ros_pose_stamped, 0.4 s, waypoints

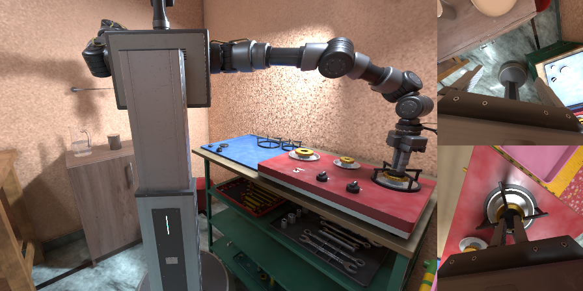R -182 -828 137, 0 0 -100, -99 16 0, 17. L 584 186 392, 0 0 -100, 0 -100 0, 110. Base. Camera -816 -188 436, 95 -2 -30, -3 -100 -2
right_pose: {position: {x: -0.1824, y: -0.8283, z: 0.1369}, orientation: {x: 0.649, y: -0.761, z: 0.001, w: 0.001}}
right_gripper: {position: 0.0172}
left_pose: {position: {x: 0.5840, y: 0.1861, z: 0.3917}, orientation: {x: 1.000, y: 0.000, z: 0.000, w: 0.000}}
left_gripper: {position: 0.1100}
base: {forward: 0.0000, left: 0.0000, turn_left: 0.000}

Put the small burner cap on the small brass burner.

right_pose: {position: {x: -0.1433, y: -0.7899, z: 0.1661}, orientation: {x: 0.649, y: -0.761, z: -0.003, w: -0.001}}
left_pose: {position: {x: 0.5840, y: 0.1864, z: 0.3918}, orientation: {x: 1.000, y: 0.000, z: 0.000, w: 0.000}}
